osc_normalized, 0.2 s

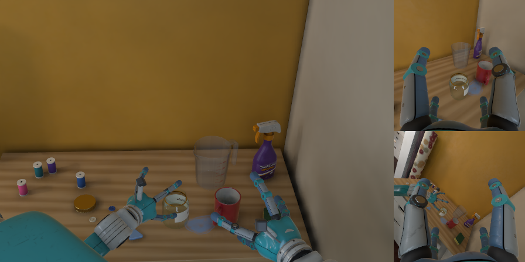R 377 -119 470, 33 94 -7, 93 -34 -14, 126, tips 0 -73 123, 72 0 123, 0 72 123, -72 0 123. L 501 242 192, 95 22 -22, 31 -66 69, 126, tips 0 73 123, 73 0 123, 0 -73 123, -73 0 123. Camera -239 -492 1178, 62 51 -60, 66 -75 3

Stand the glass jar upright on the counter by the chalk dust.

done
